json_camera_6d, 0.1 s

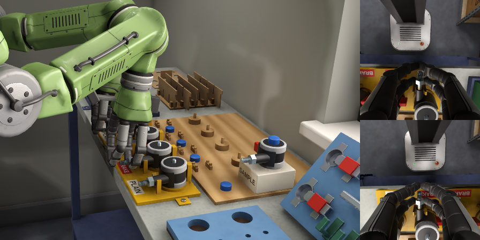R -116 77 928, -21 93 29, -36 -35 86, 0, tips 18 -6 146, 18 7 146, -18 13 146, -18 -16 147. L -175 18 1073, -21 93 29, -36 -35 87, 0, tips 18 5 146, 18 -8 146, -18 -14 147, -18 15 147. Base. Camera 442, 5 -93 -36
{"right": {"position": [-0.116, 0.077, 0.928], "rotation": [-0.909, -0.077, -0.409, -0.359, -0.352, 0.864], "gripper": 0.000, "thumb": [0.018, -0.006, 0.146], "index": [0.018, 0.007, 0.146], "middle": [-0.018, 0.013, 0.146], "ring": [-0.018, -0.016, 0.147]}, "left": {"position": [-0.175, 0.018, 1.073], "rotation": [-0.910, -0.080, -0.407, -0.356, -0.352, 0.866], "gripper": 0.000, "thumb": [0.018, 0.005, 0.146], "index": [0.018, -0.008, 0.146], "middle": [-0.018, -0.014, 0.147], "ring": [-0.018, 0.015, 0.147]}, "base": [0.000, 0.000, 0.000]}

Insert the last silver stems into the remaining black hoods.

{"right": {"position": [-0.110, 0.077, 0.930], "rotation": [-0.909, -0.078, -0.409, -0.359, -0.352, 0.865], "gripper": 0.000, "thumb": [0.018, -0.003, 0.145], "index": [0.018, 0.004, 0.145], "middle": [-0.018, 0.007, 0.145], "ring": [-0.018, -0.010, 0.145]}, "left": {"position": [-0.169, 0.018, 1.074], "rotation": [-0.910, -0.080, -0.407, -0.356, -0.352, 0.866], "gripper": 0.000, "thumb": [0.018, 0.003, 0.144], "index": [0.018, -0.005, 0.145], "middle": [-0.018, -0.009, 0.145], "ring": [-0.018, 0.009, 0.145]}, "base": [0.000, 0.000, 0.000]}
